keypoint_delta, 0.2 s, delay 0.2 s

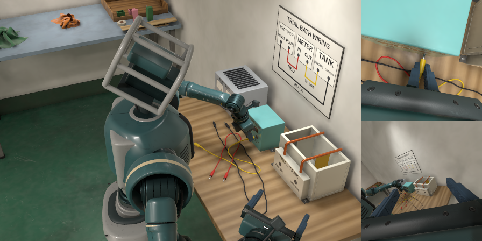R 224 812 756, 52 7 85, 83 16 -53, 110. L 264 1185 1502, 35 93 14, 36 0 -93, 11. Base. Camera 1250, -1 59 81, 100 2 0

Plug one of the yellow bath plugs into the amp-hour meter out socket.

R500500500 L505501501498499512506499491 B500500500
